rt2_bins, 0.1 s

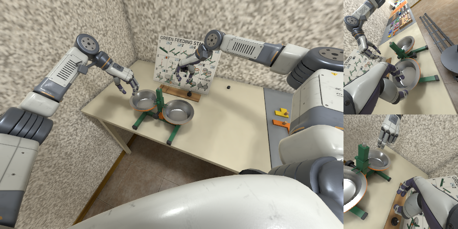R 618 -233 1027, -6 6 -100, 64 77 1, 29, tips 15 25 124, 24 69 125, 7 69 125, -10 40 66, -21 39 59. L 604 55 1024, 0 0 -100, 30 95 0, 30, tips 15 -24 125, 24 -70 125, 7 -70 125, -10 -40 66, -21 -39 60. Base. Head -16 52. Camera 122 -21 1414, 59 -17 -79, -28 -96 0

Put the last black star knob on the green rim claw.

0 135 117 116 127 126 129 176 128 128 128 128 128 128 128 128 128 128 128 128 128 128 128 128 128 128 128 128 128 175 128 128 128 128 128 128 128 128 128 128 128 128 128 128 128 128 128 128 128 128
